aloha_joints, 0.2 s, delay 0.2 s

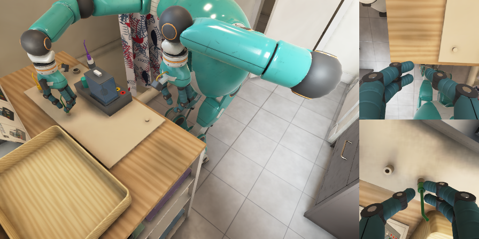R joints 117 40 -77 65 95 -86 -80, 632 -60 897, 7 6 -100, -65 76 0, 12, tips 0 -15 144, 12 15 146, -12 15 146. L joints 127 95 -74 127 -62 97 -15, 375 263 1015, -1 0 -100, 22 -98 0, 17, tips 0 18 146, 12 -16 147, -12 -16 146. Torso joints 387. Base. Camera 646 604 1451, -43 -49 -76, -78 62 4
[2.219, 1.665, -1.288, 2.215, -1.084, 1.691, -0.270, 0.13, 0.000, 0.018, 0.146, 0.012, -0.016, 0.147, -0.012, -0.016, 0.146, 2.039, 0.700, -1.350, 1.140, 1.655, -1.493, -1.395, 0.10, 0.000, -0.015, 0.144, 0.012, 0.015, 0.146, -0.012, 0.015, 0.146, 0.387, 0.000, 0.000, 0.000]

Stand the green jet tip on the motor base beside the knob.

[2.218, 1.664, -1.288, 2.215, -1.084, 1.691, -0.271, 0.14, 0.000, 0.018, 0.146, 0.012, -0.016, 0.147, -0.012, -0.017, 0.146, 2.023, 0.698, -1.353, 1.145, 1.644, -1.479, -1.393, 0.12, 0.000, -0.017, 0.145, 0.012, 0.017, 0.147, -0.012, 0.016, 0.147, 0.387, 0.000, 0.000, 0.000]
